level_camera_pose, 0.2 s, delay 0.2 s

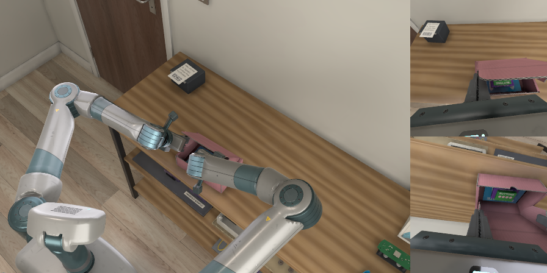R 68 1224 758, 36 78 50, -78 -4 62, 2. L -87 1224 869, 36 78 51, 84 -4 -54, 2. Base. Camera 1362, -1 81 59, 100 1 0
R517806440536578550422496562002 L478806467536578551584496446002 B500500500

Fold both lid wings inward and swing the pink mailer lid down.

R515812436546562564419499559003 L476812465545562564582499443003
